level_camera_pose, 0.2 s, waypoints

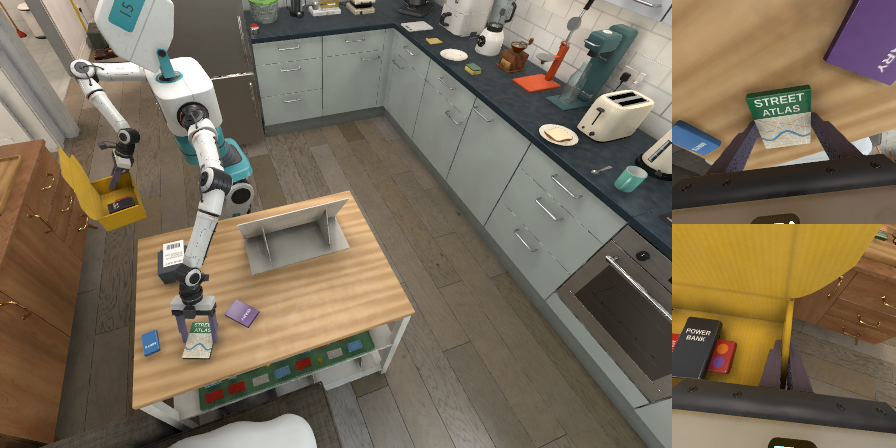R -984 1049 1101, -53 79 -31, -52 -1 86, 9. L -440 1136 439, 0 91 -42, 100 0 0, 90. Base. Camera 1913, 2 76 65, 100 -2 0
R254762525447579469448499586009 L390784360500591458600500500090 B500500500

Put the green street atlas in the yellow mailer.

R254762525448579468448500586000 L390784360500591458600500500080
